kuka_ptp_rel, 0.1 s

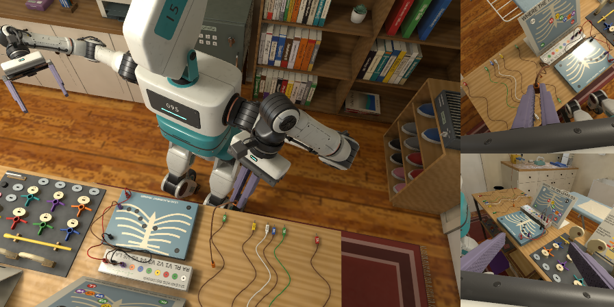R joints 139 115 -100 98 -42 100 -55, 309 -431 353, 42 79 -44, 88 -47 0, 128. L joints 146 69 -89 102 -65 115 28, 364 352 473, 38 -9 -92, -23 -97 0, 11. Torso joints 318. Base. Camera 639 459 1145, -48 -24 -84, -47 88 2

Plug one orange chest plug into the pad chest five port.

L: PTP_REL {A1 0.26, A2 -0.31, A3 0.91, A4 -1.47, A5 -0.32, A6 -0.17, A7 -1.50}
L: GRIP(0.0)
